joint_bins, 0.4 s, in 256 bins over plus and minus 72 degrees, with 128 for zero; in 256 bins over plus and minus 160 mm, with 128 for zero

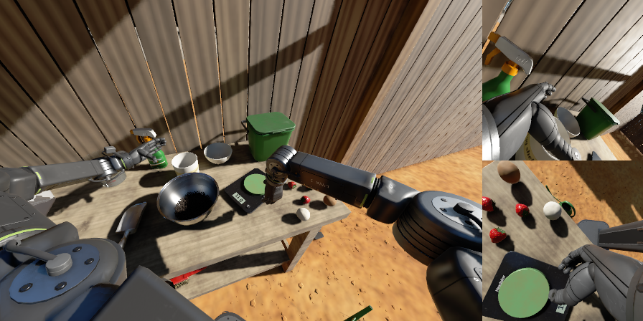R joints 86 0 -97 77 -97 74 28, 520 133 108, 46 56 -69, -44 -53 -73, 37, tips 12 14 104, 17 64 105, 4 65 105, -11 65 102, -23 66 92. L joints 66 98 -103 78 -141 -48 -47, 444 561 194, 57 -81 -13, -82 -58 0, 81, tips 13 31 88, 18 -110 90, 3 -111 91, -11 -111 88, -26 -104 71. Torso joints 786. Camera 129 42 585, 67 35 -65, 46 -89 0

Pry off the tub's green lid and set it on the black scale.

148 137 117 142 146 120 130 117 128 128 128 128 128 128 128 128 128 128 128 128 128 128 128 133 135 128 134 122 130 133 255 128 128 128 128 128 128 128 128 128 128 128 128 128 128 128 126
